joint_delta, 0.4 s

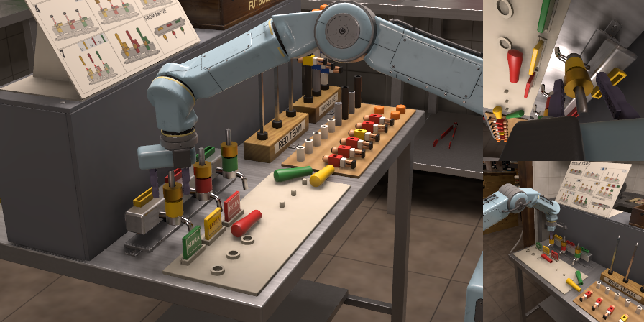R joints -1 64 18 54 -40 75 -130, 737 98 110, 0 -1 -100, 81 59 -1, 46. Torso joints 576. Base. Camera 8 1260 741, 42 -82 -39, -89 -44 -4

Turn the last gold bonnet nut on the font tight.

R489500481495519501597480 B500500500
